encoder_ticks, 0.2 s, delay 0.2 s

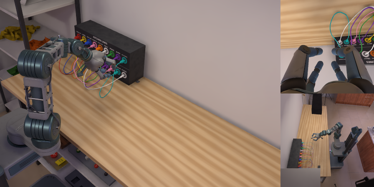R joints 87 -118 1 111 32 28 -28, 532 -71 228, 69 -13 -71, 63 60 50, 46, tips 0 -32 157, 32 0 158, 0 32 157, -32 0 158. Torso joints 570. Base. Camera -324 -940 1026, 63 48 -62, 64 -77 5
3033,702,2059,3309,2415,2369,1728,46,0,-32,157,32,0,158,0,32,157,-32,0,158,570,0,0,2048

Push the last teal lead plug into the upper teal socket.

3085,624,1934,3374,2508,2475,1722,50,0,-34,157,34,0,158,0,34,157,-34,0,158,570,0,0,2048
